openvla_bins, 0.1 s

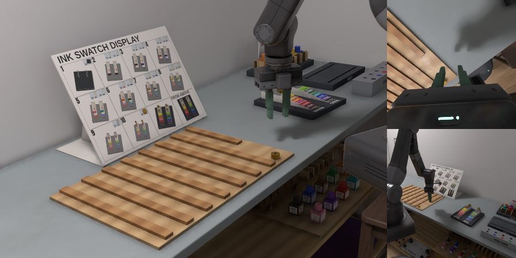R 216 -42 1348, 5 92 38, 97 -13 19, 31. Base. Camera 566, -4 -93 -37

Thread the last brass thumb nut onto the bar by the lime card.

125 135 112 126 99 118 71 128 128 128
